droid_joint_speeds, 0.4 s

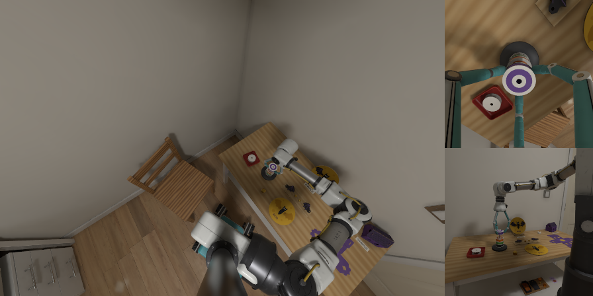R joints 72 28 -95 103 71 -80 -96, 534 -37 125, 0 0 -100, -99 13 0, 50, tips 0 -31 199, 27 15 199, -28 16 199. Torso joints 489. Base. Camera 30 27 1213, 36 24 -90, 54 -84 0

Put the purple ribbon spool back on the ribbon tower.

[-0.01, -0.02, -0.05, -0.04, -0.02, 0.06, -0.01, 0.80, 0.000, 0.000, 0.000, 0.000, 0.000, 0.000, -0.001, -0.004, 0.000, 0.003, 0.000, 0.000, 0.000]
